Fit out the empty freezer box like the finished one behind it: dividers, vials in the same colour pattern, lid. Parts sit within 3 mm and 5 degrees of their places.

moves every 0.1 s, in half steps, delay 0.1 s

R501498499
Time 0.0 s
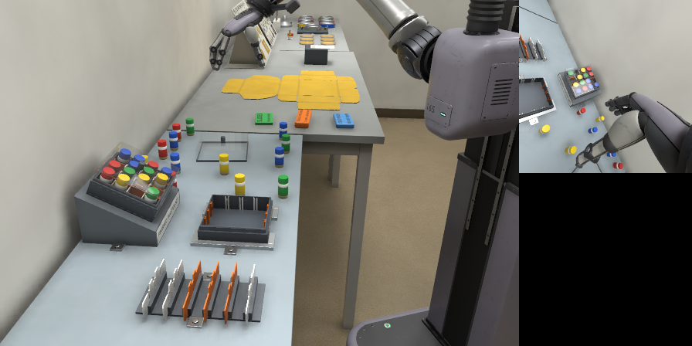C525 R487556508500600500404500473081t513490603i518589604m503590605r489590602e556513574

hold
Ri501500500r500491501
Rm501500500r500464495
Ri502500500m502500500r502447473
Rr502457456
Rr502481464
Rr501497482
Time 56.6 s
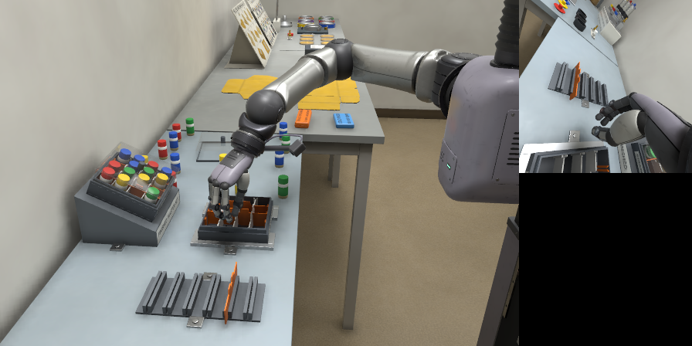C525 R484609439495600496429494429009t513528604i520550606m506550605r492534555e543557520

R503508443500550503500
R503508443501550501500
R504508442500550503500
R504508442500548503500e459536435
R504508442499548501500e460538428
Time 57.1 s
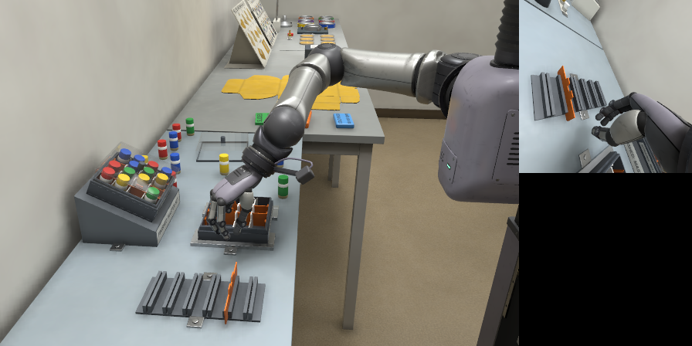C525 R485611426493600499408493462009t513528604i520550606m506550605r492534555e533559507

R505508445499548501500e463532425
R505506445499550504500e464516418
R506508443499550504500e468518414
R505508445499548504500
R505514453500538503500
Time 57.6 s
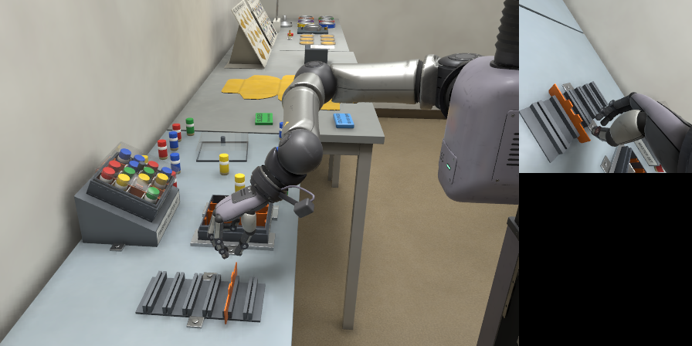C525 R485613416491600500401491494009t513528604i520550606m506550605r492534555e527564494

R504518466500528503500
R503518481500516500500
R501514493
R500508497500502500500
hold
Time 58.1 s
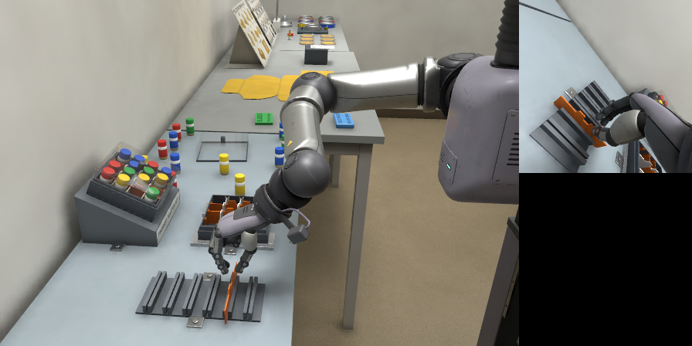C525 R486616410490600501401490511009t513528604i520550606m506550605r492534555e524567482

hold
R501498499
hold
R503500500
R501508501
R500520500499500499500
R500526500
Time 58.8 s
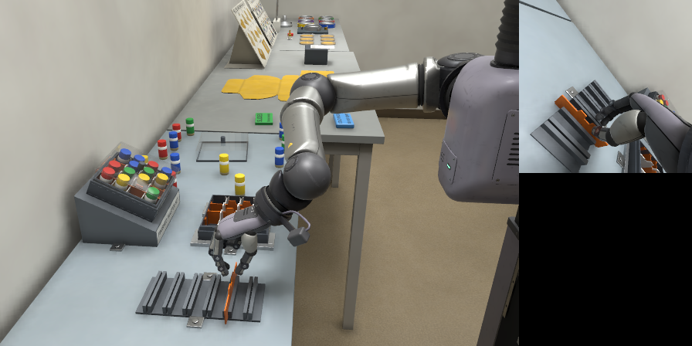C525 R486617410490599501401490511009t513528604i520550606m506550605r492534555e524567482

R500526500
R501518499
R501508499
hold
hold
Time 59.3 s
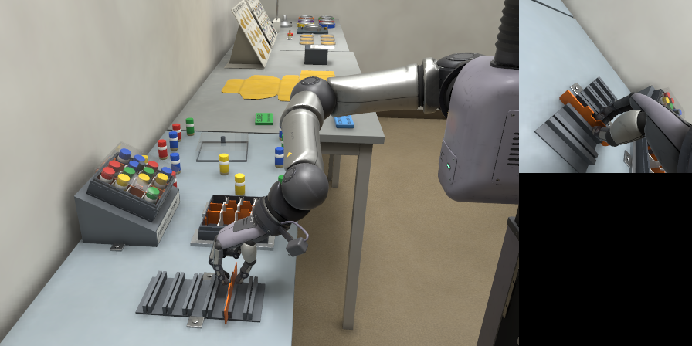C525 R485622410491600501401491511009t513528604i520550606m506550605r492534555e525569482

Rt500504500i500495500m500496500
Rt500505500i500494500m500495500
Ri500493500m500495500
Rt500505500m500494500
R501496499t500502500m500497500
R501484499t500505498i499496498m499499498
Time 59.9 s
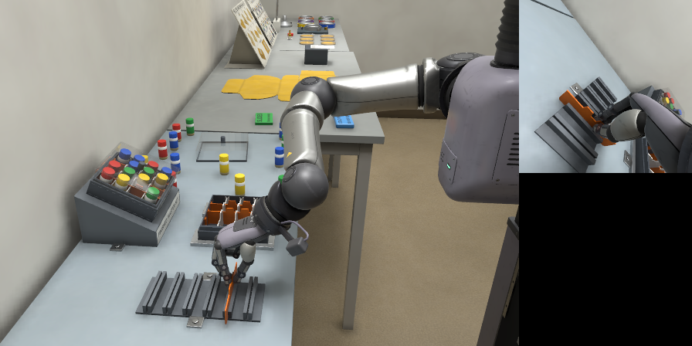C525 R485621410491600501401491511000t513532605i521544606m506544606r492534555e525569482

R501466501500496500500t501509496i498495497m499497497r500500498e500492508
R499450513500486500500t501510496i498495498
R498444528501474499500r500500497
R498454541501462499500
R498472547501456499500i499494498r500500498
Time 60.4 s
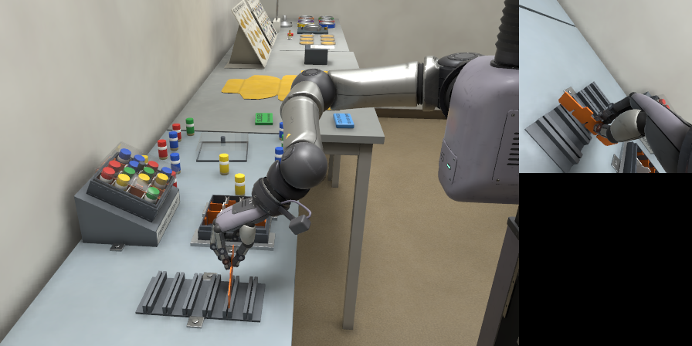C525 R485613414491600500400491499000t512534604i520543606m505544605r492534552e526564489

R497486548501454499500r500500498
R497494548500454497500
R497496548500454497500r500500498e536496573
R497498548500452497500
R497496548500452500500r500501498
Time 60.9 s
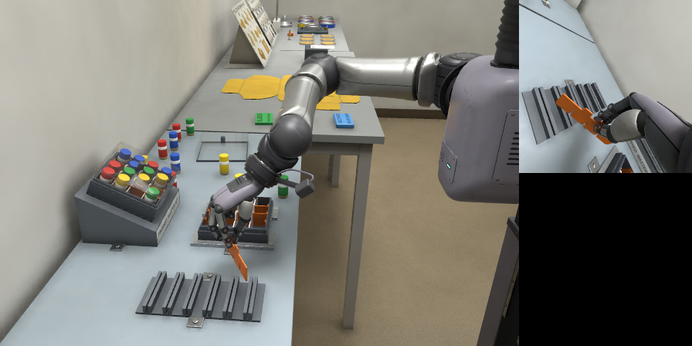C525 R484611425493600498407493465000t512533604i521543606m505545605r492534549e532562506

R495496547500452500500
R495496547500454500500
R495496547499454499500
R497496548499454499500r500501499e535494542
R497496548500452500500e530502533
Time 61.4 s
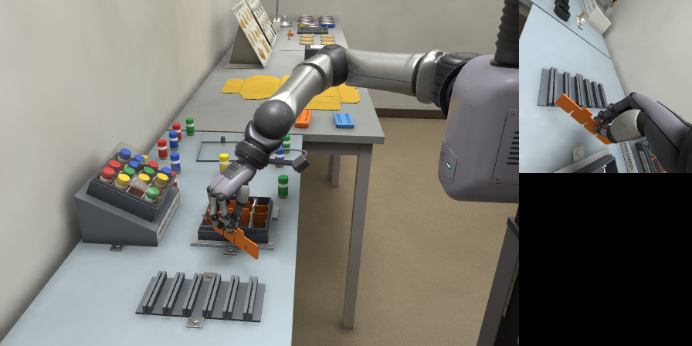C525 R483611435495600495424493435000t512533604i521543606m505545605r492535548e540559517

R497496548500452500500
R496496545500452500500
R496498545499452501500
R496498545499452501500
R497496548499452501500
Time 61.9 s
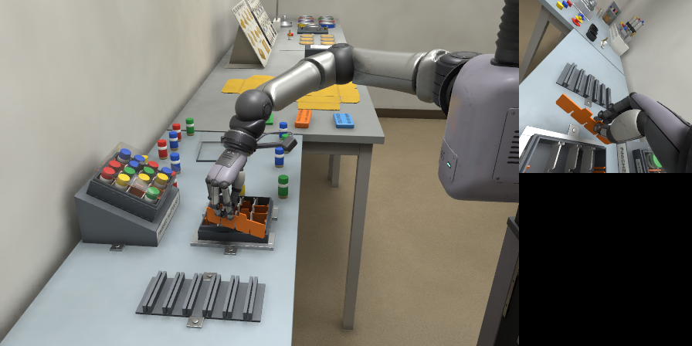C525 R482610445496600493451492413000t512533604i521543606m505545605r492536547e545561522

R498496547499452501500
R496496545499452501500e504524501
R498498544499454501500
R497506536499462501500
R500514524499472501500
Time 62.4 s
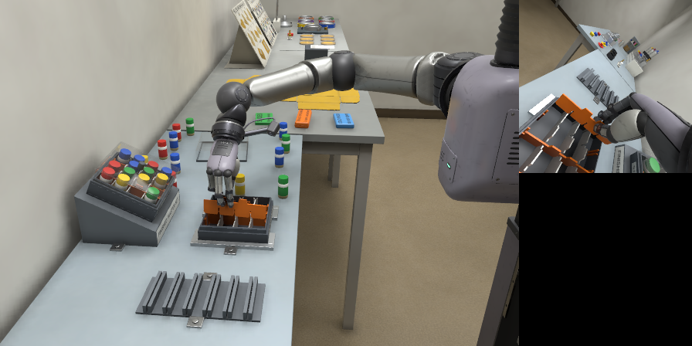C525 R481610455498600491480491402000t512533604i521543606m505545605r492536547e546564522

R501514511
hold
hold
hold
Ri498494498m500497499r500499500
hold
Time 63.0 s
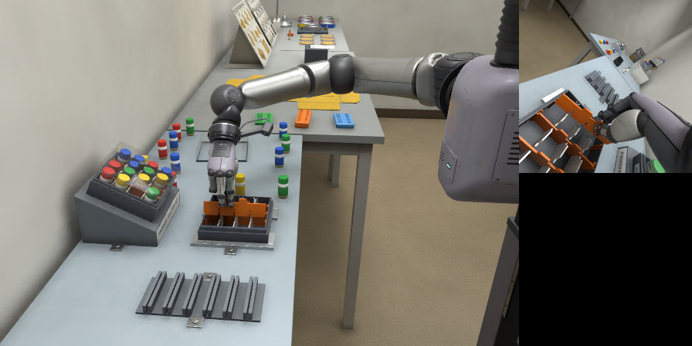C525 R481612457499600490489490401000t512533604i521543606m505545605r492536547e545566522

hold
Ri498495498r500499501
Rt502509497m499496498
hold
hold
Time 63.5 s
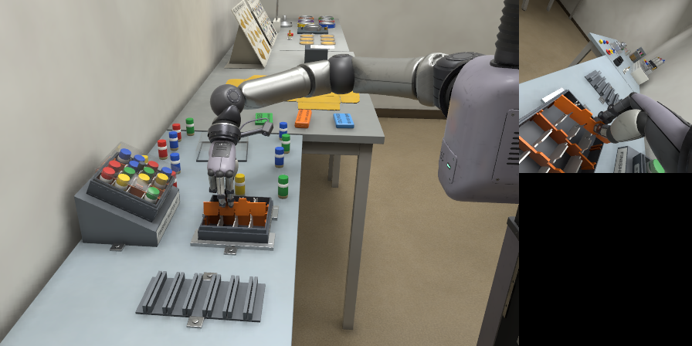C525 R481612457499600490489490401000t512533604i520542606m505545605r492534548e545566522

hold
hold
R500500500499504499500
R499502499498508496500
R499502499497512494500
R500502497497512494500
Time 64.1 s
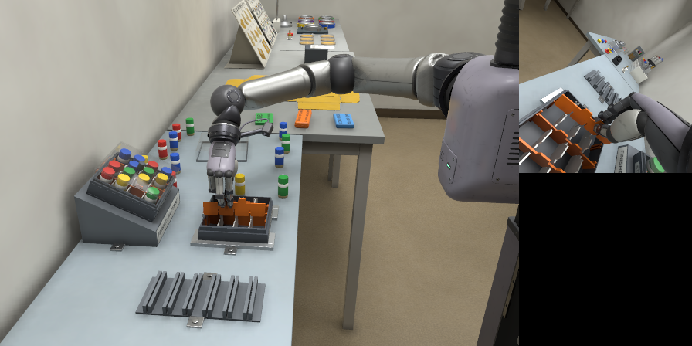C525 R481612457500599489485490402000t512533604i520543606m505545605r492534548e545566522

R501502499497512494500
R501504499497512494500
R501508499497510497500
R501514499499506499500
R501518499
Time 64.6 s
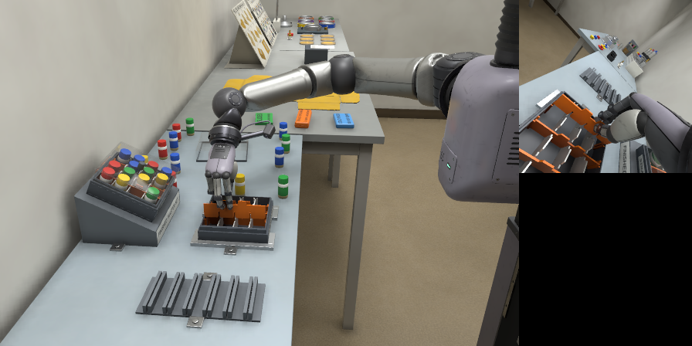C525 R481614457502599487477488403000t512533604i520543606m505545605r492534548e546566522

R501520499
R501524499
R500530497
R499532499
R500530497
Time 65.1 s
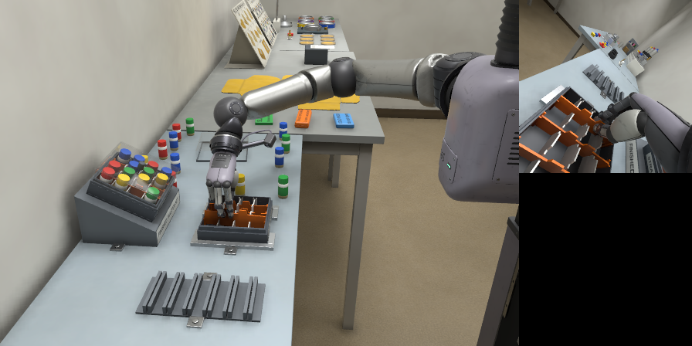C525 R481619457502599487477488403000t513533604i520543606m505545605r492534548e546569522

hold
R503508497
hold
R501500499
hold
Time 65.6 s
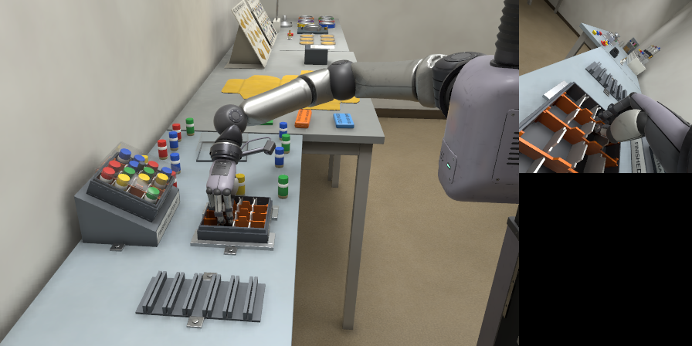C525 R481622457502599487477488403000t512533604i520543606m505545605r492534548e546569522

Rt501507498i499496499m500497499r500499500
R501498499t500502499i500499499m500499499
R501496499t500499500i500501500m500501500r500501500
Rt500498500i500502500m500502500r500501500
R501492499t500497500i500503500m500503500
R501484499t500496500i500504500m500504500
R501470499t500488500i500514500m500512500r500499503
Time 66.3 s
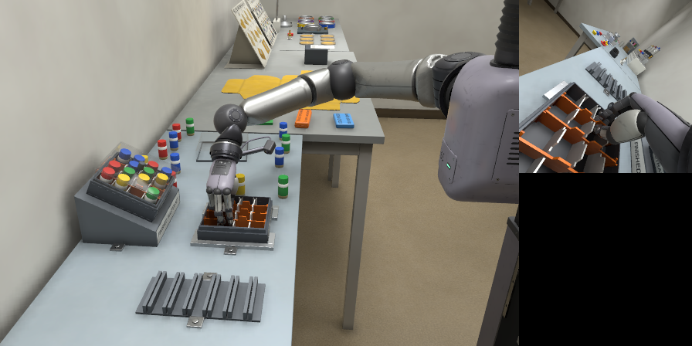C525 R481621457502599487477488403003t512531604i520545606m505548605r492534548e546569522

R501442499t500490500m500510500r500499505e505486507
R505418507
R516418539501502499500r500501504
R529438575503504500500
R540470607506506500500
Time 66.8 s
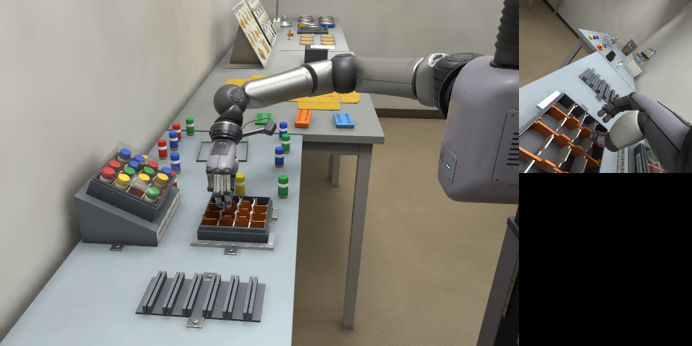C525 R482610459502599487477488403025t512520604i520558606m505558605r492533553e548565524

R548490622506506500500r500500501
R551504628506506500500
R551508628506506500500
R550508629507506501500e578498533
R551508631508506500500e578500528
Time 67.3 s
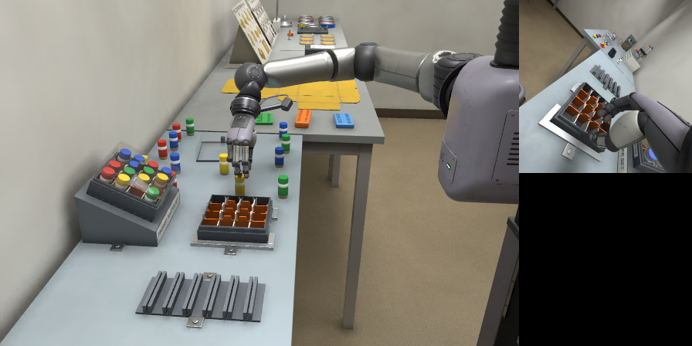C525 R492607487501600491472492404026t512520604i520559606m505558605r492534555e568561536

R551508631508506500500
R551508631507506498500
R550508629506506500500
R550508629506506500500
R548508628507506501500
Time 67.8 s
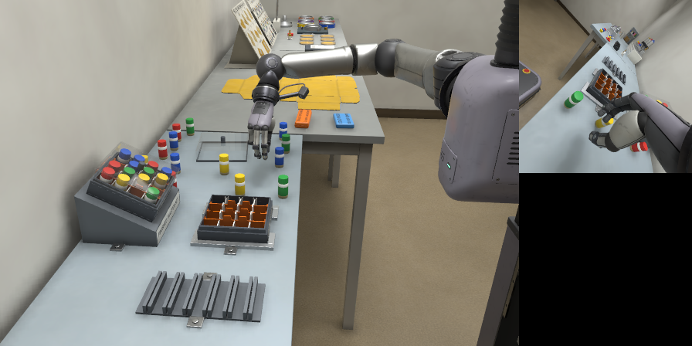C525 R502609513501600496468496405026t512520604i520559606m505558605r492534555e579561539

R547508621507506501500
R536514595
R524518563504504501500
R511518529503502500500
R505512510
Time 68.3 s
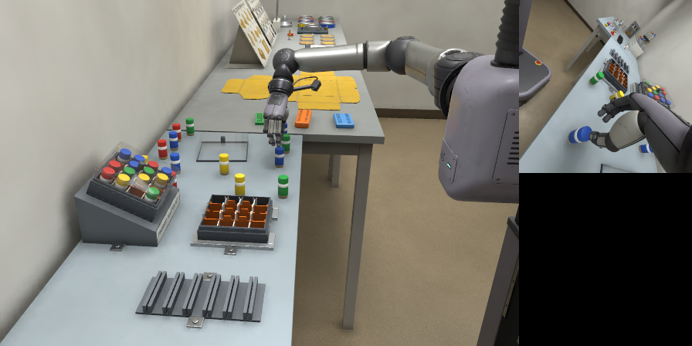C525 R511612537500600499464499407026t512520604i520559606m505558605r492534555e587560540

R500506500
hold
hold
hold
R500508497
